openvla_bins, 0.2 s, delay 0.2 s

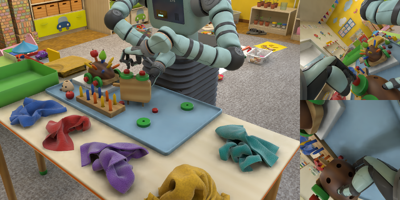R -44 -66 1236, -53 21 -82, -9 95 30, 34, tips 13 6 104, 13 68 105, 5 38 53. L -88 -128 1162, -31 73 61, 90 43 -6, 0, tips 18 -36 68, 16 -35 103, 5 -37 62. Base. Camera 609, -1 -88 -47

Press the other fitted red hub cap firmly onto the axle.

128 128 128 128 128 128 60 128 128 128 128 128 128 128 128 128 149 128 121 127 126 128 0 128 128 128 128 124 129 128 128 128 128 128 128
